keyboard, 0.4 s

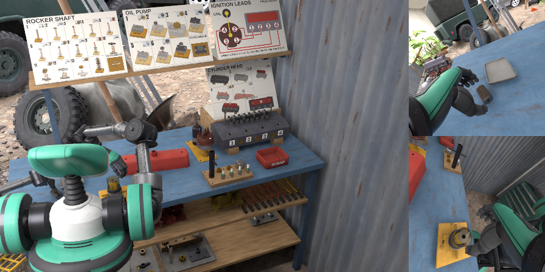R -399 1014 1408, 2 100 4, 97 -1 -23, 83, tips 13 -3 124, 20 95 125, 4 95 125, -13 93 121, -28 92 108. L -689 1111 1422, 14 95 28, 53 17 -83, 63, tips 15 -8 125, 21 -86 125, 4 -86 125, -13 -86 122, -27 -87 110. Base. Camera 1186, 0 51 86, 100 0 0

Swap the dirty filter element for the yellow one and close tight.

R> d24 r17 s25 i4 q15 l2 x6 ring 0 -1 0 little 0 2 -1 L> d1 f1 w2 k1 e13 j7
